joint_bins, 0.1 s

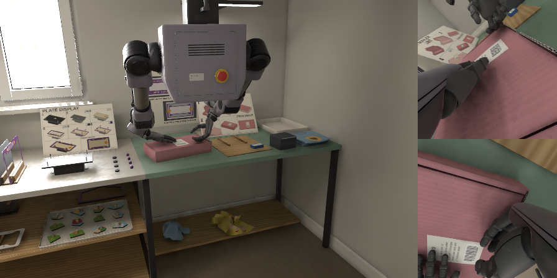R joints 42 -5 47 35 -94 102, 599 -67 111, 1 96 -27, -21 -26 -94, 20, tips 15 30 124, 22 64 125, 5 65 125, -12 65 122, -32 66 109. L joints 34 -1 50 48 -64 -82, 619 124 28, 17 -17 -97, -38 90 -22, 30, tips 55 -104 75, 30 -143 97, 5 -154 101, -20 -145 97, -44 -122 85. Torso joints 589. Base. Camera -1141 243 610, 93 -22 -29, -23 -97 -2

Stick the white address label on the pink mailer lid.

134 129 114 129 134 123 53 128 128 128 128 128 128 128 128 128 128 128 128 128 128 128 128 128 128 128 128 128 68 128 128 128 128 128 128 128 128 128 128 128 128 128 128 128 128 128 128 128
